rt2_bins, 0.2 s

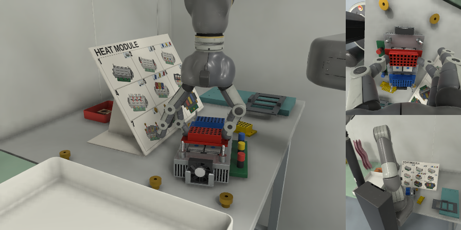R 325 236 101, 0 0 -100, 83 56 0, 68, tips 0 -47 176, 30 95 176, 0 44 178, -30 95 176. Base. Camera -67 699 361, 69 -64 -35, -68 -73 0

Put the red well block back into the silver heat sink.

0 128 128 123 128 128 128 166 128 128 128 128 128 128 128 128 128 128 128 128 128 128 128
